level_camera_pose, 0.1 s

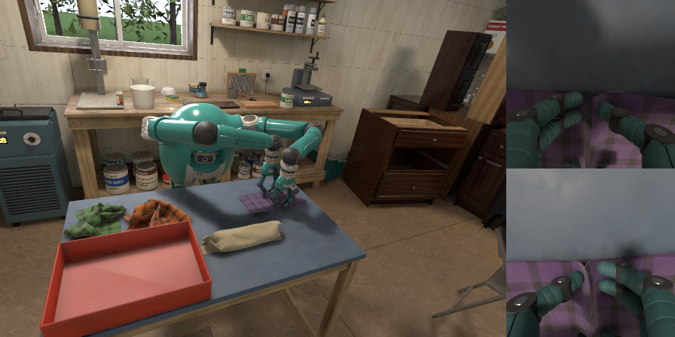R 142 672 1092, 3 100 -6, 88 0 47, 15, tips 0 -16 143, 12 15 144, -12 17 145. L 193 673 993, -2 100 4, -89 1 -46, 16, tips 0 16 143, 12 -17 145, -12 -17 145. Base. Camera 689, 5 46 89, 99 -11 0
R536668523503600494588500547015t500500500i500500500m500500500 L548668498498600504411501454016t500500500i500500500m500500500 B500500500

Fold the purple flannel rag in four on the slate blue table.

R536668523503600494588500547032t500490503i500510503m500506502 L548668498498600504411501454031t500509502i500493502m500495502
